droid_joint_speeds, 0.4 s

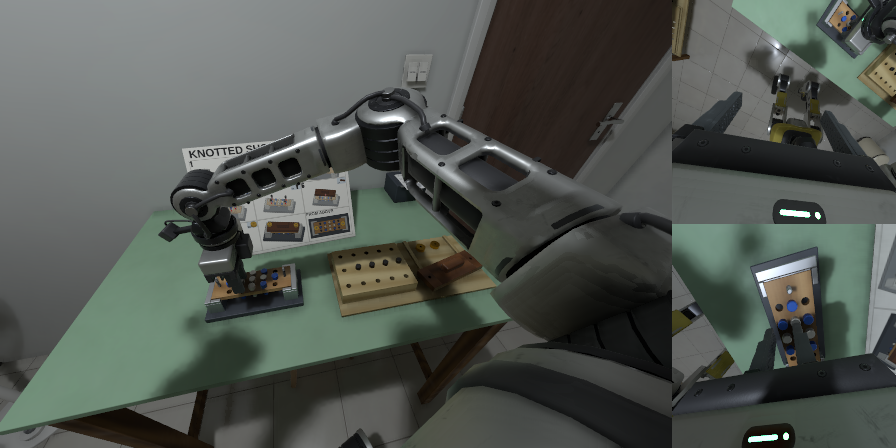R joints 99 12 -111 84 -79 72 -1, 463 -20 86, 0 0 -100, 94 -35 0, 25. L joints 153 40 -110 107 -39 100 -117, 304 157 407, 0 0 -100, 0 -100 0, 110. Torso joints 387. Base. Head -31 39. Camera 114 -44 471, 67 -40 -63, -52 -86 0

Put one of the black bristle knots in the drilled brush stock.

[0.17, 0.72, -0.07, 0.67, -0.10, 0.01, -0.06, 0.78, 0.00, 0.00, 0.00, 0.00, 0.00, 0.00, 0.00, 0.00, 0.000, 0.000, 0.000, 0.000, 0.00, 0.00]
